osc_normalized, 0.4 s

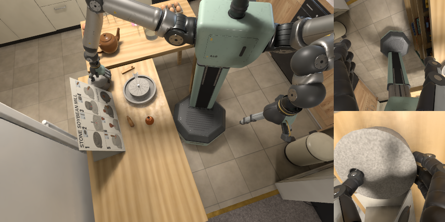R 123 -744 48, 3 -10 -99, -29 95 -10, 80, tips 0 -53 145, 23 47 147, 0 45 146, -23 47 146. L 465 136 420, 0 0 -100, 0 -100 0, 126, tips 0 76 145, 23 -74 147, 0 -74 147, -23 -74 147. Base. Camera 741 -165 1065, -40 -9 -91, -15 99 -4

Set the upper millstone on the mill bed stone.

[0.008, -0.020, 0.032, 0.088, 0.020, 0.000, -0.03, 0.000, 0.000, 0.000, 0.000, 0.000, 0.000, 0.000, 0.000, 0.000, 0.000, 0.000, 0.000, 0.000, 0.000, 0.000, 0.000, 0.000, 0.000, -1.00, 0.000, 0.000, 0.000, 0.000, 0.000, 0.000, 0.000, 0.000, 0.000, 0.000, 0.000, 0.000, 0.000, 0.000, 0.000]
